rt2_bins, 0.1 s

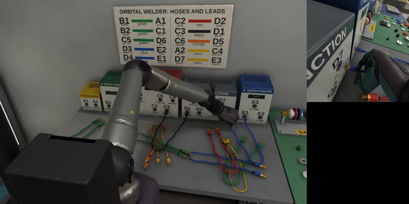R 677 -335 31, 43 -1 -90, -1 -100 0, 0, tips 15 38 106, 19 55 109, 7 45 63, -10 43 56, -21 42 51. Base. Camera -347 -221 761, 83 20 -53, 21 -98 -5

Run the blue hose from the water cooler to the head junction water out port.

0 129 128 128 128 128 128 255 128 128 128 128 128 128 128 128 128 128 128 128 128 128 128 128 128 128
